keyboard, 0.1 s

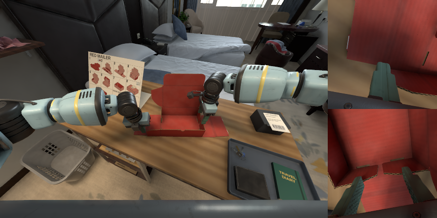R 202 450 368, 0 100 1, -1 -1 100, 64. L -105 487 306, 15 99 8, 99 -15 0, 0. Base. Head 0 47. Camera 529, 0 73 68, 100 0 0

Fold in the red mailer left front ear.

L> d2 f1 s10
